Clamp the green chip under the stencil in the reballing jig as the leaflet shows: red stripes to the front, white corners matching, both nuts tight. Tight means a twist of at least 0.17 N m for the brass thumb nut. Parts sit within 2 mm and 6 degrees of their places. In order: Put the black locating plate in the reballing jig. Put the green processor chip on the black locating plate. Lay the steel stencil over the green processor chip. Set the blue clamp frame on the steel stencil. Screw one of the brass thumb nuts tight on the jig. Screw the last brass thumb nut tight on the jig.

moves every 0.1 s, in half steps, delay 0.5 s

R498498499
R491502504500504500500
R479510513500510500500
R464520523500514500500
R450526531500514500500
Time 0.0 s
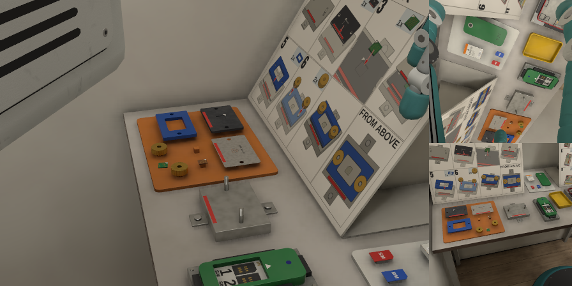C530 R560539341500600500406500535158t500410647i585472647m553573647r447573647l415472647e500400313

R436534544500516500500
R421540554500518500500
R416546558503518499500
R415548557503518499500
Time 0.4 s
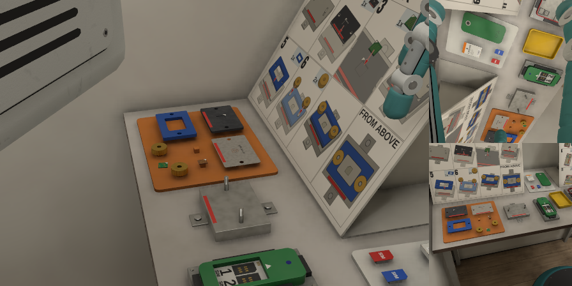C530 R556542344500600500409500541158t500410647i585472647m553573647r447573647l415472647e499400315

R416552556502518501500
R417556557502518501500
R421562554500520500500
R425568552500520500500
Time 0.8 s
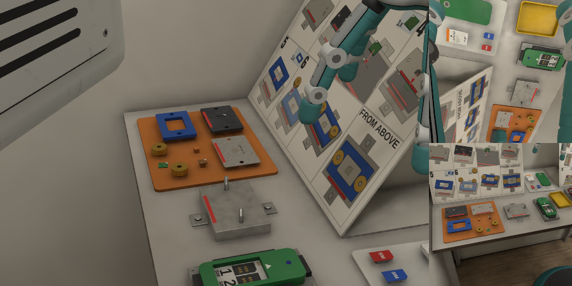C530 R540551356500600500415500552158t500410647i586472647m553573647r447573647l415472647e497402324

R431570546502518501500
R438566541502518501500
R452556532502518501500
R464544523502516501500
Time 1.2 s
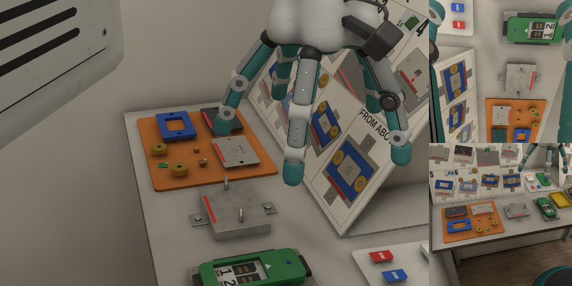C530 R523563369501600499423501564158t500410647i586472647m553573647r447573647l415472647e495408338

R474530517502514501500
R480522512502514501500
R489512507502510501500
R497504501
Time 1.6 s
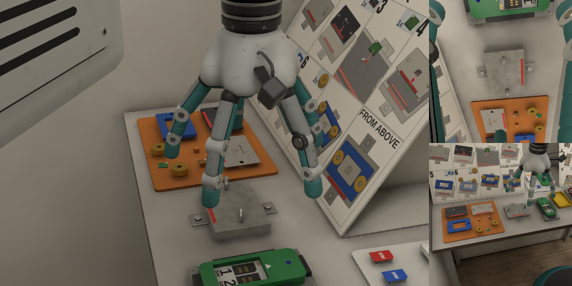C530 R509578378500600499433501574158t500410647i586472647m553573647r447573647l415472647e493418352

hold
hold
hold
hold
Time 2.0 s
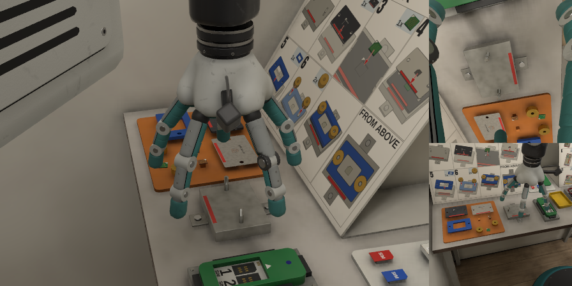C530 R504584382500600500441500581158t500410647i586472647m553573647r447573647l415472647e492423357

hold
hold
R500496496
hold
R501498498
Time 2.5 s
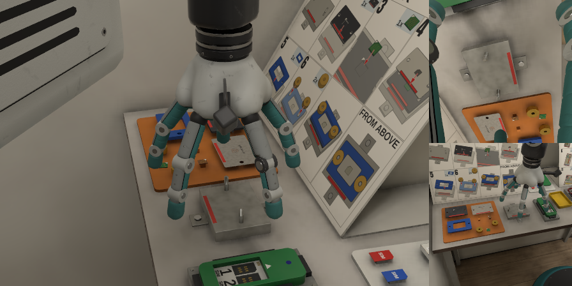C530 R504584382500600500441500581158t500410647i586472647m553573647r447573647l415472647e492423357

hold
Rt500499499i500500499m500500499r500500499l490497495
Rt500512504m491488505r509488505l488496494
Rt500524507i499500499m491488505r509488505l487496493
Rt500524506i497501500m491487504r509487504l489496493
Rt500517503i496501500m493490502r507490502l491497493
Rt500510501i495502501m495492501r505492501l492497494
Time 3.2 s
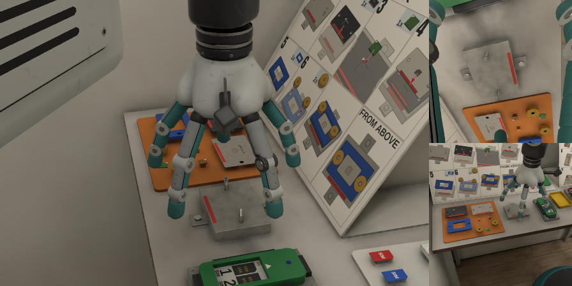C530 R505583381500600500441500581158t500410647i585472647m553573647r447573647l414472647e492423357

Rt500507500i496502500m495493500r505493500l492498493
Rt500506500m496495500r504495500l493498494
Rt500506499m496495499r504495499
Rt500505498m496495499r504495499
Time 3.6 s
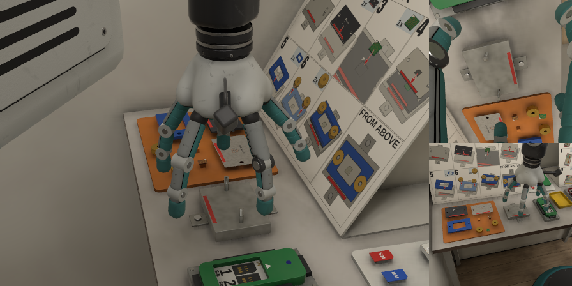C530 R505583381500600500441500581127t500433653i583473646m543560651r457560651l399467638e492423357

Rt500507498m497495499r503495499
Rt500509497m497496499r503496499
Rt500510497m497496499r503496499
R501500503500508500500t500510496m497496499r503496499
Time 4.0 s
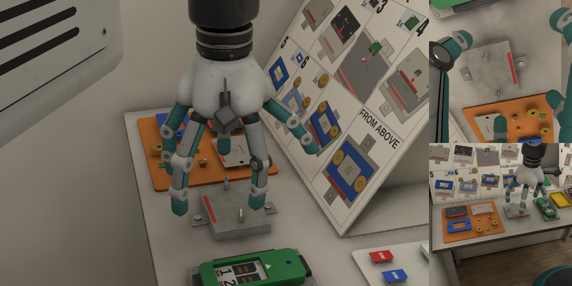C530 R505583381500600500441500581109t500442653i578475646m538552652r462552652l391465632e492423357

R500500516500532500500m497496499r503496499
R499502534500554500500m497496498r503496498
R497506554500570500500
R499508571500580500500m498497498r502497498
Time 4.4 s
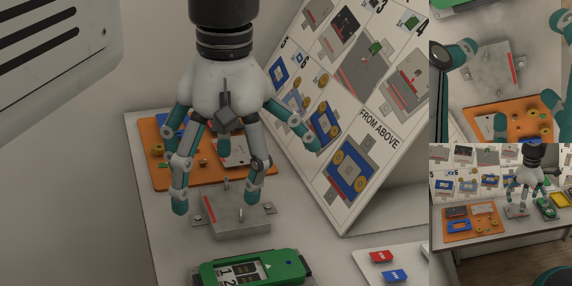C530 R505583381500600500441500581091t500453650i578475646m534546650r466546650l389464630e492423357

R499510591501586498500m498498498r502498498
R498512605501588498500
R499512612502590501500
R499512612502592501500
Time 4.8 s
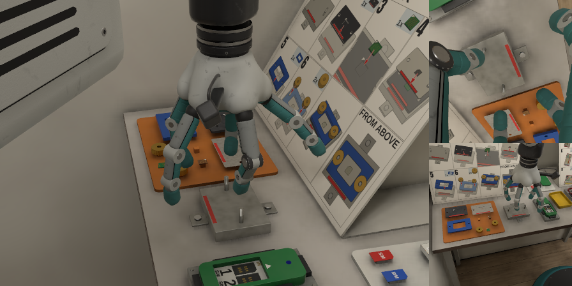C530 R505584387500600500467500594077t500461647i578475646m530541648r470541648l389464630e490425360

R500512610502590501500
R498510609502586501500
R499510603503580499500
R499510591503570499500
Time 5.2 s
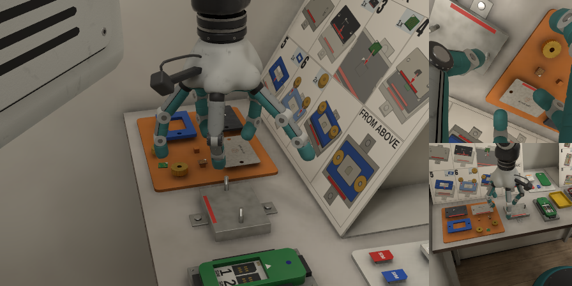C530 R504587408501600499531500595073t500461647i578475646m528538646r472538646l389464630e487434367

R499506571502550501500
R501504551502528501500
R501502535503512499500
R501500523
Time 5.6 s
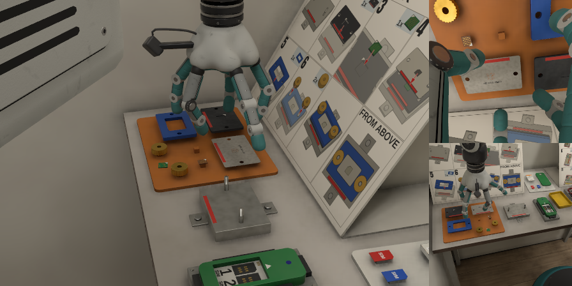C530 R504590433500600499584500555073t500461647i578475646m527538646r473538646l389464630e484448375

R500498512
R501500503500500500500
hold
hold
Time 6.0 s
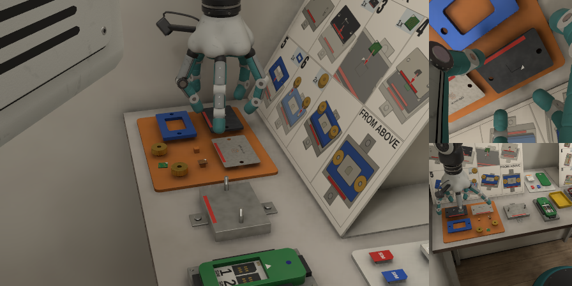C530 R504592448500600500597500525073t500461647i578475646m527538646r473538646l389464630e483458378

R502510497
R503524495
R503530495
R502526497
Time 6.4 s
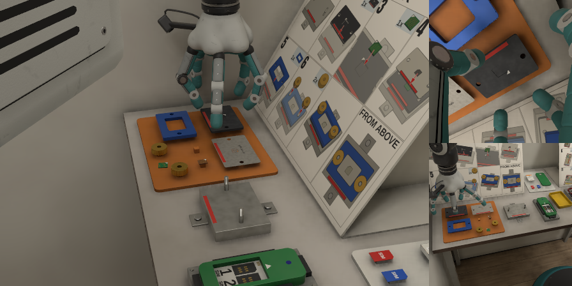C530 R504592451500600500597500524073t500461647i578475646m527538646r473538646l389464630e483460378

R499518497
R499512497
R501506498
hold
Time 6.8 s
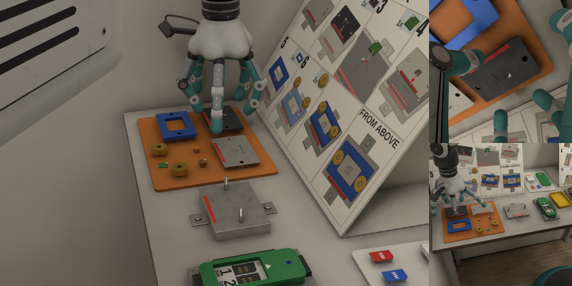C530 R504596450500600500597500524073t500461647i578475646m527538646r473538646l389464630e483464379

hold
hold
Rm499498501r501498501
hold
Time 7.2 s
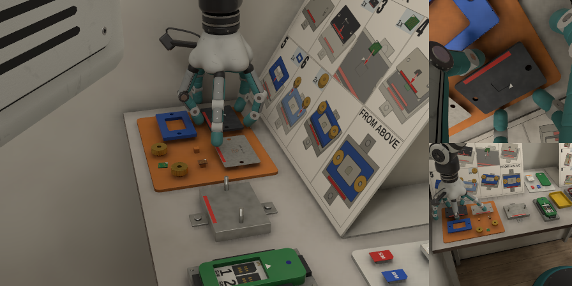C530 R504600450500600500597500524073t500461647i578475646m527538646r473538646l389464630e483467379

hold
Rm498497501r502497501
Rm498497500r502497500
Rm497496500r503496500
Rm497496500r503496500
Rm497496500r503496500
Rm497496500r503496500
Rm497496499r503496499
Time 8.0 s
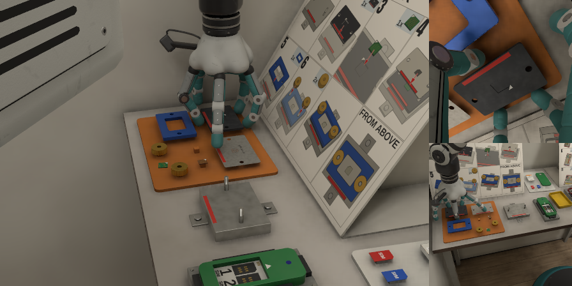C530 R504600450500600500597500524069t500461647i578475646m526536648r474536648l389464630e483467379

Rt500501499m497495499r503495499
Rt500502498m496495498r504495498
Rt500504498m496495498r504494498
Rt500506498m497495498
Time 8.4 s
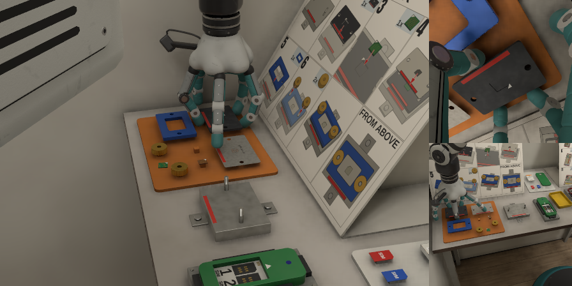C530 R504600450500600500597500524062t500461647i578475646m523531648r477532648l389464630e483467379

Rt500507499m497495499r503495499
Rt500508499m498495499r502495499
hold
hold
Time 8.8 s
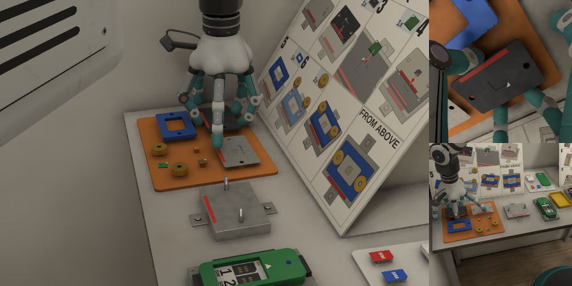C530 R504600450500600500597500524058t500459646i578475646m520528647r480528647l389464630e483467379

R502492497
R502484497
R501476498
R499472497
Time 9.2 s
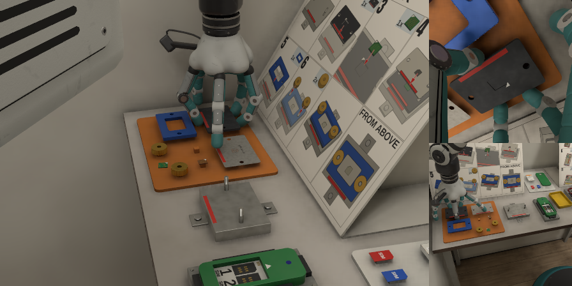C530 R504600450500600500597500524056t500460647i578475646m520528647r480528647l389464630e483467379

R500464488
R503458474
R506468444
R508486413
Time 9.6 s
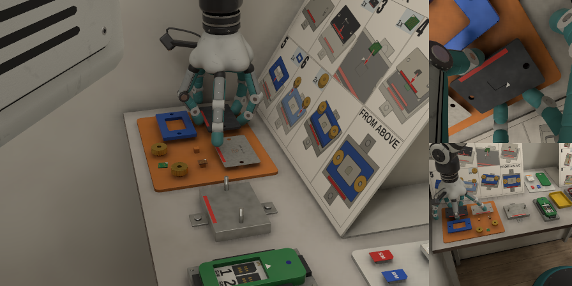C530 R504598450500600500597500524056t500460647i578475646m520528647r480528647l389464630e483464379

R511496396
R512498390
R510498389
R510498389
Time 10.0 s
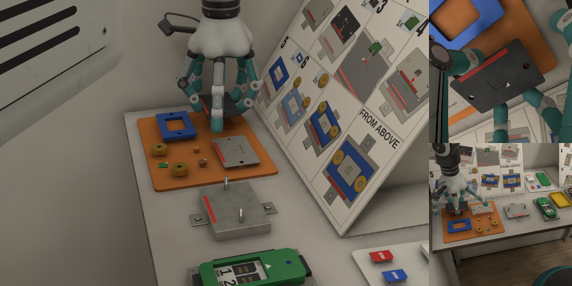C530 R504591447500600500597500525056t500460647i578475646m520528647r480528647l389464630e484453377

R508498388
R510498389
R508498404
R508498422
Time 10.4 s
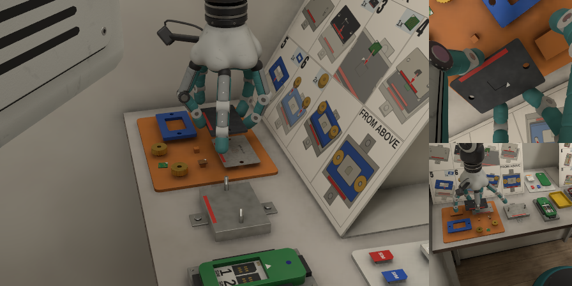C530 R506590424500600501597500525056t500460647i578475646m520528647r480528647l389464630e487440370

R506502441
R503504458
R500508475
R502512488
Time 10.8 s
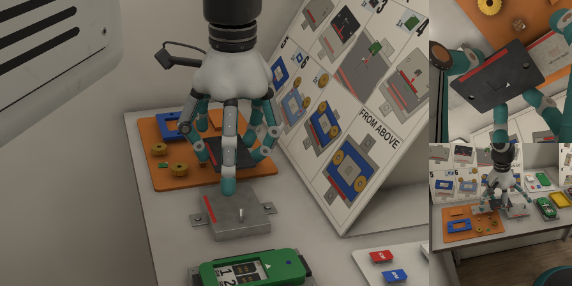C530 R508590400500600501597500525056t500460647i578475646m520528647r480528647l389464630e492432364

R501510494
hold
hold
R500498500
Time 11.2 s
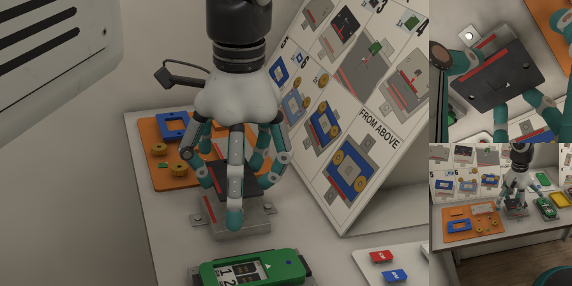C530 R509591389500600500597500524056t500460647i578475646m520528647r480528647l389464630e495431362

R500500500
R500502500
R500506500
R501508498
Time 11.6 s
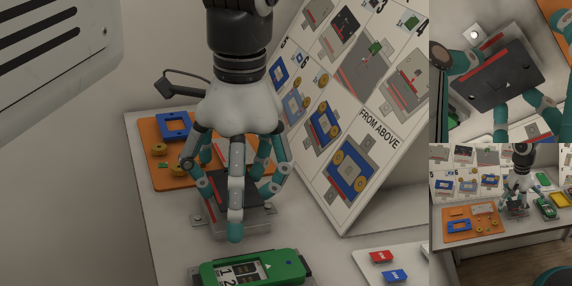C530 R509593388500600500597500525056t500460647i578475646m520528647r480528647l389464630e495432362

R501510498
R501510498
R499508497
hold
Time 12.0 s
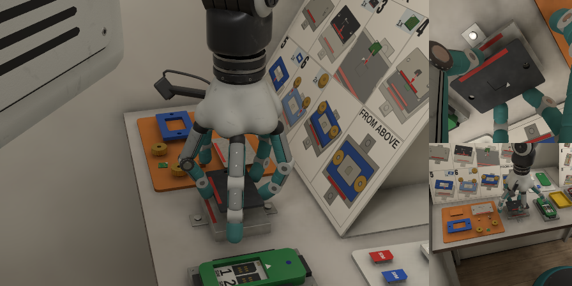C530 R509593388500600500597500524056t500460647i578475646m520528647r480528647l389464630e495433363

hold
hold
R501500498
R501502498
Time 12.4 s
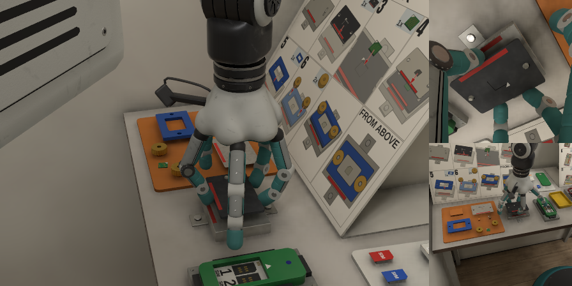C530 R509596388500600500597500525056t500460647i578475646m520528647r480528647l389464630e496435364

R502502497
hold
hold
R500500500
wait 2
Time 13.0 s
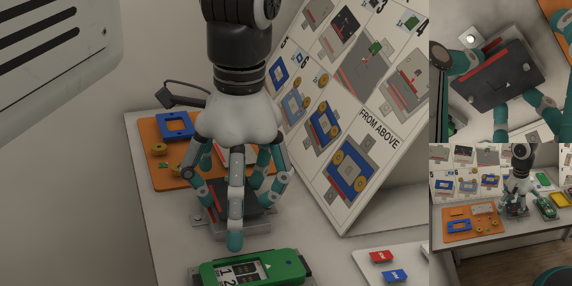C530 R509596388500600500597500525056t500460647i578475646m520528647r480528647l389464630e496436364

R499500497
hold
hold
hold
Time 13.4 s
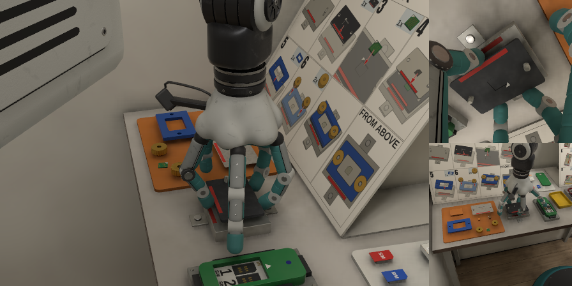C530 R509597388500600500597500525056t500460647i578475646m520528647r480528647l389464630e496436364

hold
R501500498
R501502498
hold
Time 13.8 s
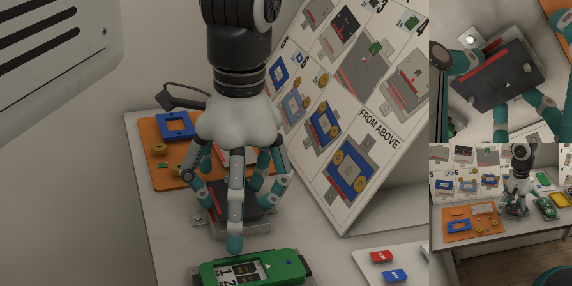C530 R509597388500600500597500525056t500460647i578475646m520528647r480528647l389464630e496436364

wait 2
Rt500493500i506498498m502502500r497504501
Rt500494500i507497498r496506502
Rt500494499m502502499
Rt500494499i507498497m502503499r496506501
Rt500497500i507498497m502504500r496506501
Ri507498497m503505500r496506501
